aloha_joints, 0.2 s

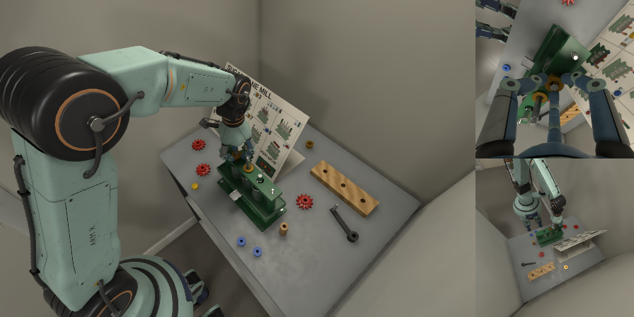R joints -16 18 106 -1 52 12, 440 131 1052, -2 0 -100, 100 9 -2, 25, tips 0 -21 145, 18 10 145, -18 9 145. Torso joints 311. Base. Camera 193 -245 1659, 32 48 -82, 77 -63 -7
[-0.286, 0.314, 1.845, -0.021, 0.913, 0.208, 0.18, 0.000, -0.021, 0.145, 0.018, 0.010, 0.145, -0.018, 0.009, 0.145, 0.311, 0.000, 0.000, 0.000]

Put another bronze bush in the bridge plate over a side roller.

[-0.285, 0.322, 1.851, -0.021, 0.899, 0.208, 0.07, 0.000, -0.005, 0.138, -0.001, -0.002, 0.134, 0.000, -0.001, 0.135, 0.311, 0.000, 0.000, 0.000]
